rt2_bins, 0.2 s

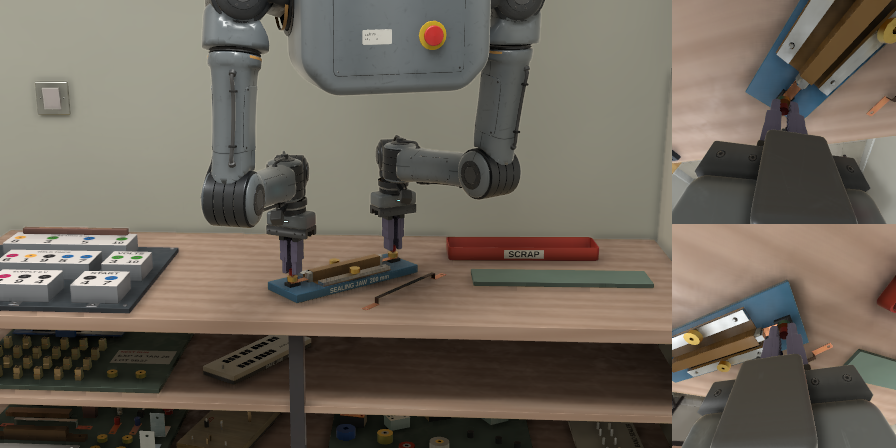R 423 -146 63, 0 0 -100, 21 -98 0, 13. L 312 111 63, 0 0 -100, -65 -76 0, 13. Base. Camera -1661 488 713, 94 -23 -27, -24 -97 -1

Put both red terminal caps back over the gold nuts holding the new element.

0 128 128 123 128 128 128 255 127 128 123 128 128 128 255 128 128 128
